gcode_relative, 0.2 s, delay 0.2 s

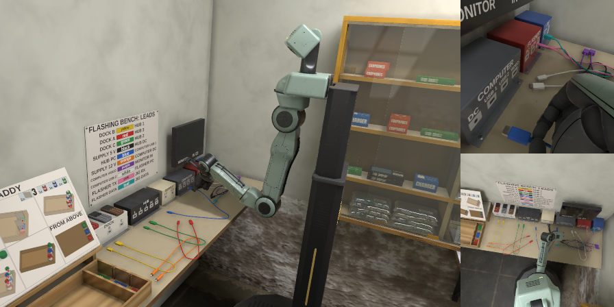R 548 -131 48, 42 8 -91, -3 -99 -10, 0, tips 22 45 128, 25 63 131, 8 53 82, -14 50 72. Base. Camera -184 1369 817, 33 -89 -31, -93 -37 7

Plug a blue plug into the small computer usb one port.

G91 G1 X21.9 Y-5.9 Z-7.6 A1.4 B-0.1 C-1.1 S0.0
M100 (index) 1.0 -1.2 -0.7
M100 (ring) 0.0 0.5 -1.1
